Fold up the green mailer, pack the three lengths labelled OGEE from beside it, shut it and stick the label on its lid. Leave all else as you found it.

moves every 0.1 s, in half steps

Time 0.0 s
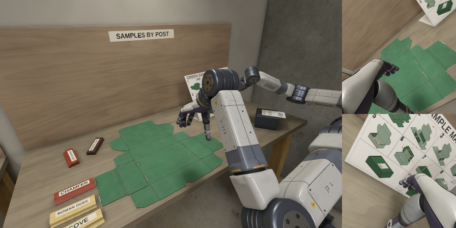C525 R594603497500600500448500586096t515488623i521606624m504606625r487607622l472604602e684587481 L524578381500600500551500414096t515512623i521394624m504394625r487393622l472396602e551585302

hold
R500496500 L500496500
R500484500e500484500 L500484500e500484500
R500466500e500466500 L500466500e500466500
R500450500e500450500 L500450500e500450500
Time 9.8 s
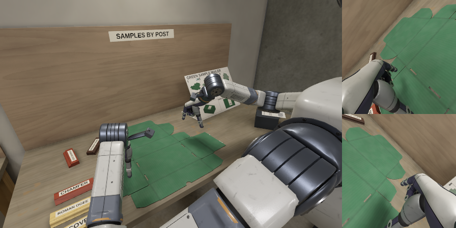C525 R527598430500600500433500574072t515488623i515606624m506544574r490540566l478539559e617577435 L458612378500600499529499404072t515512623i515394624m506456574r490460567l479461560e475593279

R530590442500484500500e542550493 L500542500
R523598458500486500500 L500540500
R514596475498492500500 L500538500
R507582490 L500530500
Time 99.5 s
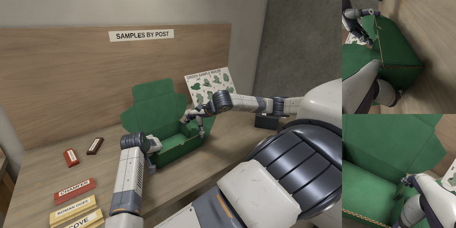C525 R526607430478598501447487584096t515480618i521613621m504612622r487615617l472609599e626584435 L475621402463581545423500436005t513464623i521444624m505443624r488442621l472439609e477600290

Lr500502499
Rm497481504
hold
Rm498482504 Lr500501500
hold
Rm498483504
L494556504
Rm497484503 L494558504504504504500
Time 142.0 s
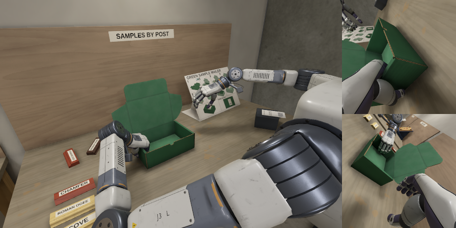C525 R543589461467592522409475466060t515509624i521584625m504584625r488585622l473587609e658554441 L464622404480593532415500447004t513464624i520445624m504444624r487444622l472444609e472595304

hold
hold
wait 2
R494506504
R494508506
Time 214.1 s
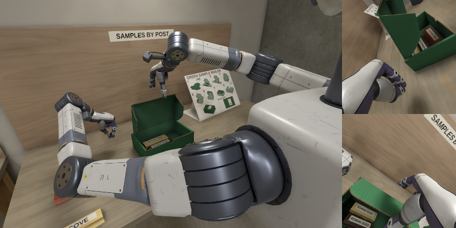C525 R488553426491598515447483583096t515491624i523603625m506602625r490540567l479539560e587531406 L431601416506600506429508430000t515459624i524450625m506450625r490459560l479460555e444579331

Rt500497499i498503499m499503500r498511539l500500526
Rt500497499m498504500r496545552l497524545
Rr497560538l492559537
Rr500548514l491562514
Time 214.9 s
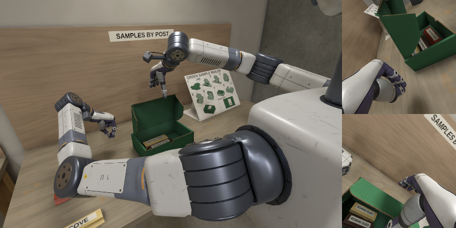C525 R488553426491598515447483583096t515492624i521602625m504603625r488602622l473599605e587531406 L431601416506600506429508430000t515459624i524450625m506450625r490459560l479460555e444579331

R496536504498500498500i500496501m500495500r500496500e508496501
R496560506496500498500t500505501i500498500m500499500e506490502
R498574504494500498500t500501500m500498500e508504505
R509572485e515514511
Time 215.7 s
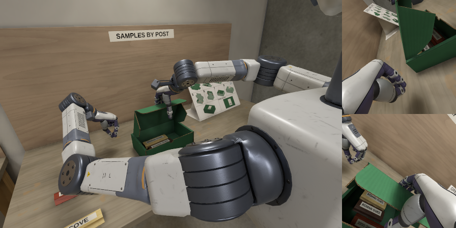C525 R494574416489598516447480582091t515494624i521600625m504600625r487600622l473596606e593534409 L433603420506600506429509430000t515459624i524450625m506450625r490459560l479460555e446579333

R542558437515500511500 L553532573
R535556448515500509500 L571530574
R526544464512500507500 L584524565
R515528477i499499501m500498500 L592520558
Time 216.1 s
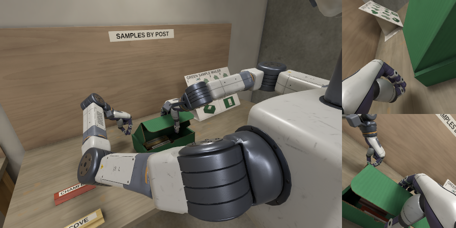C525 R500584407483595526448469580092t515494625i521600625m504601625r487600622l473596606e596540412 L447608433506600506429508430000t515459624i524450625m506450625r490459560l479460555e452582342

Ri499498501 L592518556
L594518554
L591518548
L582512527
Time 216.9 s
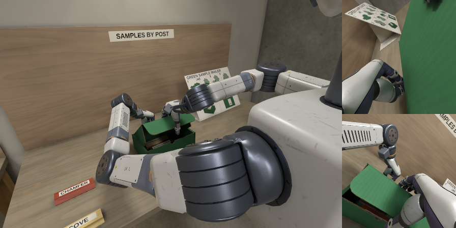C525 R500584407483595526448469580090t515494624i521599625m503599626r487600622l473596606e596541412 L472612442505600506429508430000t515459624i524450625m506450625r490459560l479460555e460589348

hold
hold
R502512498506502504500 L505500492e491500491
R502524498513502509500 L509500485
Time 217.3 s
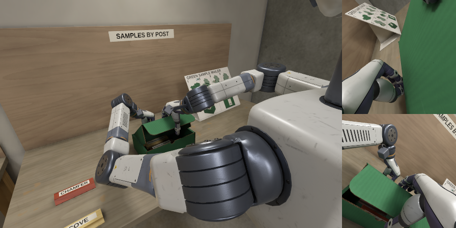C525 R501585407482594528449467580090t515494624i521599625m504599625r487600622l473596606e596541412 L472612442505600506429508430000t515459624i524450625m506450625r490459560l479460555e460589348

R496532504515502509500
R489528515 L504500494
R482524527496502498500 L500500500
R478522535483502491500m501499500e496502498
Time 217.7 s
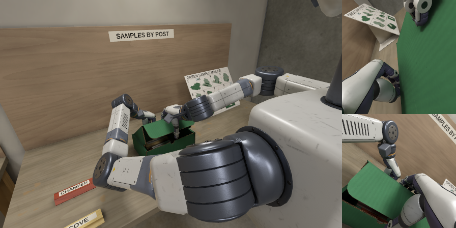C525 R499589409480593532451462579096t515490623i521601625m504601625r487600622l473596606e595545411 L473612440505600506429508430000t515459624i524450625m506450625r490459560l479460555e459590346

R477520540471500482500t500505501 Lt501494498i499504499m499503499
R475516540464500476500r500499500 Lt501486495i498507497m499506497l500500499
R476516538462500474500t500510502i500495502m500495501r500498500 Lt501488495r500499498l500499498
R480512533465500478500t500511502i500494502m500494501r500498500 Lr500499497
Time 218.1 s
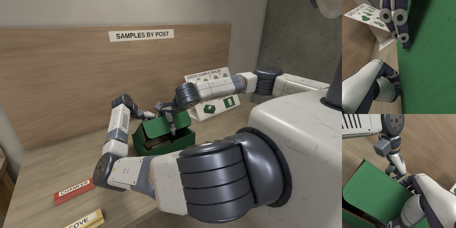C525 R495591416493599513447485584096t515489623i521603625m504603624r487601621l473596606e593544411 L473612440505600506429508430000t515457623i523450625m506451624r490458559l478459553e459590346

R484512525469500482500t500511502i500493502m500493501 Ll500499498
R487514521473500484500t500511502i500493502m500493501r500498500 Lr500499498l500499498
R493518510490500495500t500509502i500495501 Lr500499498
R502524500506500504500r500501500
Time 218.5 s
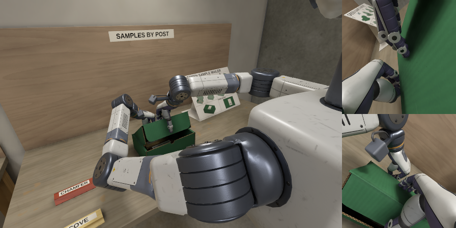C525 R493593418499600502447498585088t515494624i521598626m504598625r487599621l473597606e590545409 L473612440505600506429508430000t515457623i523450625m506451624r490457556l478458551e459590346

R507532492517500511500r500501500
R507536492519500513500t501507502
R506536494517500511500m499498501e512536505 Le502500500
R504534496513502509500i500498500m499499501e508540503
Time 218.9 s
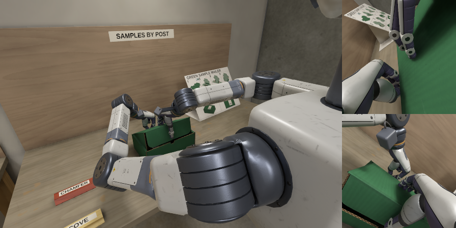C525 R494597416490598515447482583088t515495625i521598626m504598625r487600621l473597606e593549411 L473612440505600506429508430000t515457623i523450625m506451624r490457556l478458551e459590346

R502526498506502504500e506534502
R500516502e502516500
R500510504498500498500i501499501m500499501e500506500
Rt500505501
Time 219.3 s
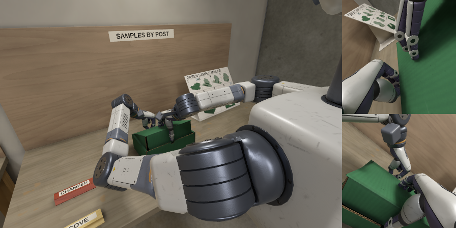C525 R494599416489598518448479583088t515496625i521599626m504599626r487600621l473597606e593553411 L473612440505600506429508430000t515457623i523450625m506451624r490457556l478458551e459590346

hold
Rt500502500i500499500m500499500r500496500l499500500
Rt500505501i500498500r500495500l500499501
Rt500507501
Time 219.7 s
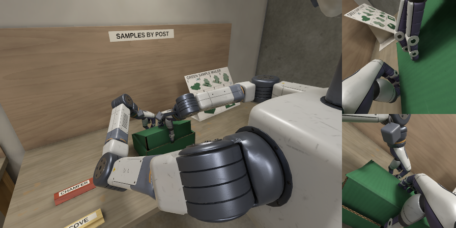C525 R494599416489598518448479583090t515494625i521599626m504599625r488596621l472596607e593553411 L473612440506600506429508430000t515457623i523450625m506451624r490457556l478458551e459590346

L498502502
hold
Rt500506501
Rt500505501 L498502502
Rt500504501
Rt500503501i500499501
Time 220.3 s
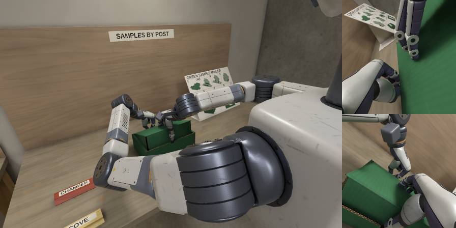C525 R494599416489598518448479583089t515495625i521599625m504599625r488595621l472596607e593553411 L473612440505600506429508430000t515457623i523450625m506451624r490457556l478458551e459590346

R500508502494500496500t500502500i500499500m500499500 Lt502485494i498508497m500507496
R502510498487500491500t500501500i500499500m500501500 Lt502482492i498509496m499508495
R504516496481502487500t500499500i500502500m500502500r500502500l500502499 Lt502480491i497511496m499509495
R505520492481502487500t500498500i500500501m500504501r500505500l500504498 Lt503478489i496512495m499510494
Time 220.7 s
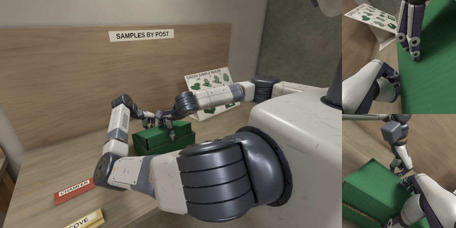C525 R495600415492599512448485584093t515493624i521601625m504602625r487596621l472596606e593553411 L473612440505600506429508430000t515456623i524451625m506452624r490457556l478458551e459590346

R507524490483500491500t500495499i500505499m500505501r500512500l500507497 Lt503476488i495513494m499511494
R509526489490500493500t500496499i500505498m500505500l500506497 Lt502479490i496511495m499509495r499499499l500500499
R506524494494500496500r500505500 Lt502488495i500508497m499505498r499499498l500499498
R504522496i500502499m500501500l500502499 Lt501497498i503504498m499500500
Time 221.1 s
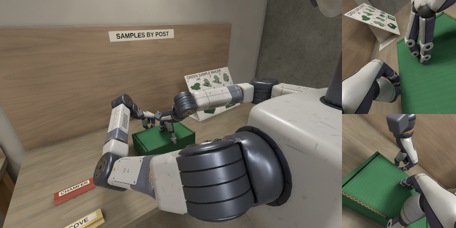C525 R496604413497600506447493585096t515488623i521604625m504609625r487607621l472603603e592555410 L473612440506600506429508430000t516455623i523449626m506453624r490456555l478458550e459590346

R502520500496500498500m500499501 Lt500502500i501501500m499498501
R502526502m500498501 Lt500502500r500501502l501501502
R500526502m500496502 Lt500497499i499503499m500501500r500502504l501502504
R500526502i500504499m500495502 Lt501489496i498507497m500504498
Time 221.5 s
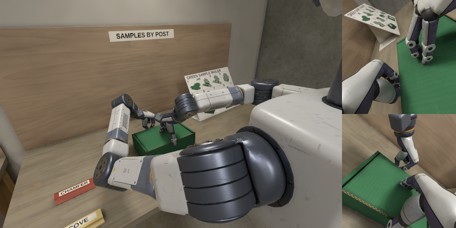C525 R496604413495600507447491585096t515488623i521603625m504611624r487607622l472604602e593555410 L473612440505600507429508430000t516457623i524449626m505451624r490458557l478458551e459590346

Rm501494503 Lt502485494i497509496m500506496r500500501l500500501
Ri500504499 Lt502483492i497509495m500507495r500499499l500500499
Rm501493503 Lt502481491i496511495m500508495r500499498
Ri500499500m501492503 Lt503478489i495513494m500510494
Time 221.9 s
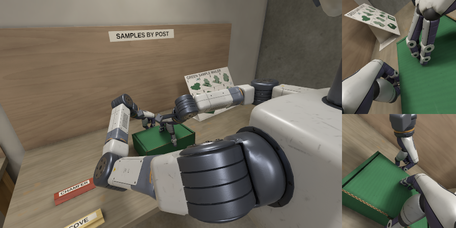C525 R496605413495600508448490585096t515488623i521607624m503611624r487607622l472604602e592556410 L473612440505600507429508430000t515453621i524450625m504453623r490457557l478459552e459590346

Rm501491504e502540496 Ll500499499
Rm501490504e503578490 Li497515493
R500524502m502490504e499604480
Rm502489503e496608472
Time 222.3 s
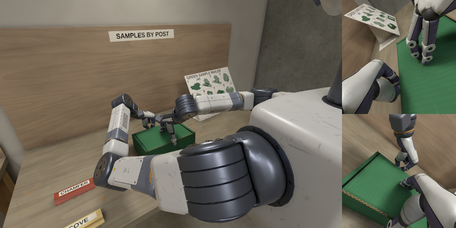C525 R496604413495599509448490585096t515488623i521603625m504610625r487607622l472604602e593566409 L473612440505600506429508430000t516453622i518446626m506455623r490457556l478458551e459590346

Ri500504499e492604464
Ri500505498m501488503e487600457
R498526500m501487503e483598447 Lt502487493i503514494m499505497r500499498l500499498
Ri500501500e478590441 Lt500495497i504509497m499501500
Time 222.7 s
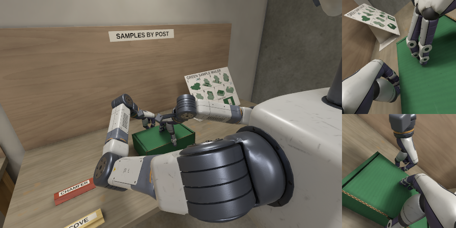C525 R496604413494599509448490585096t515488623i521607624m503609625r487607622l472604602e591583402 L473612440505600506429508430000t515453621i520446626m505455623r490457556l477458551e459590346

Ri500499501m502486503e476584435 Lt500504500i504504499m500496502r500499498
R500526500e473578430 Lt500506501i501502500r500500501l501501501
Rm502485503e469570424 Lt500501500i499504499m500499501r500501503l502502503
R500516498492498495500t500509501i500491501m501483501r500490500l500493504e474550440 L492498505t499499500m500499500r500502504l501502503
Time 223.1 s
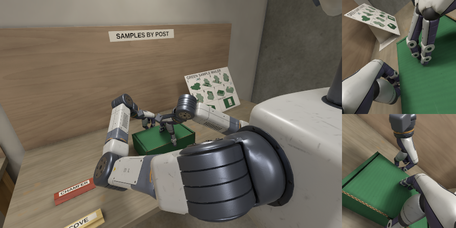C525 R496604413494599509448489585096t515488623i521604625m503609625r487607622l472604602e586597390 L473612440505600506429508430000t516455621i524448626m505453623r490457556l478458551e459590346

R500494498492496497500t500512502i500488501m501484501r500488500l500491505e487508483 L479484509500504500500t499505501i500497500m500493501r500502504l501501503
R508464501496494500500t500515501i500488500m501485501r500488500l500491504e510470533 L463466510498506500500t499514503i501490500m500485502r500501503l501502506
R529432514502490506500t500512500i500489500m501487501r500488500l500489503e541444572 L452442497496508502500t499518503i501487501m501481503r500501506l500501504
R556418526509488511500t500510500i500489500m500488500r500488500l500487502e572438588 L448428477496508504500i500487500m501487501r500501505
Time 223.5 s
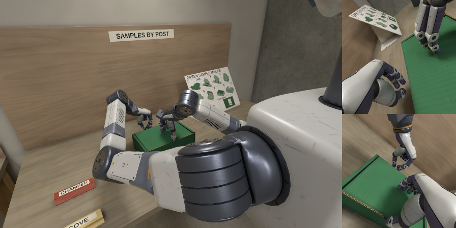C525 R498599414493599509445489583072t516504625i521590625m504594626r488591622l473589609e587595393 L467607441506600505427507432012t515467624i524439626m505440625r490459561l479461556e458584349

R583436541509488513500t499510500i500488500m500488500r500488500l500490500e599462576 L453420457498508504500t500506501i499494499m501494500r500501505l500500502
R601462550509490513500t499510500i500495500m500488500r500495500e616494553 L460428442496508504500r500500502
R608480555509490511500t500503500i500495500m500495500r500495500e622516530 L473442426496508504500r500500501
R610484555509490511500t500502500m500495500 L488458413496510504500l500500501
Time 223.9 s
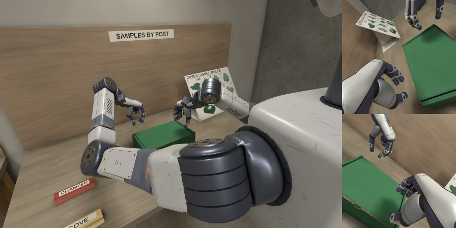C525 R515589422483597515441478578050t515515625i521579626m504580626r488580622l473579609e608592404 L459593431503600503423504436024t515473624i524433625m506434625r490460566l478461558e452578345

R612486555511490511500i500498500m500499500r500497500e622530500 L502474402496510504500
R613490549511492513500t501510498i500495499m500496499 L510484405496508504500
R617496543511492513500t500502500i500498500m500498500 L511492419496506502500l501500501
R621500538511490513500i500501500m500499500 L510494441496504500500
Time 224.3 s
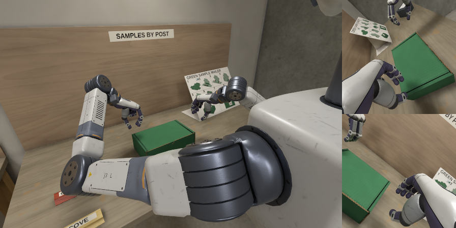C525 R536587431474594521439467572040t515520624i521574625m504576625r488578622l473579609e632597402 L459589414500600502420501441024t515473625i524433625m506434625r490460566l478461559e446581332

R622504532511490511500m500501500 L506498470
R624508528511490511500t500499500 L503500490498502500500
R624510524509490511500
R624510524509490513500
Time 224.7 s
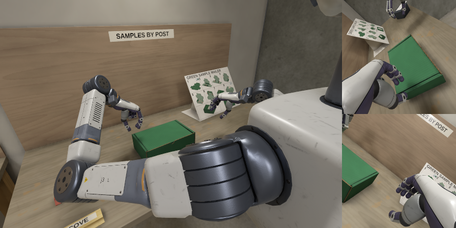C525 R559588437466590526437458565045t515517625i521577625m504577625r488578622l473579609e660598392 L460588410500600501419500442024t515473625i524433625m506434625r490460566l479461560e445581329

R624510526509492513500
R624510524511492513500
R624510524511490511500
R618508522511490511500
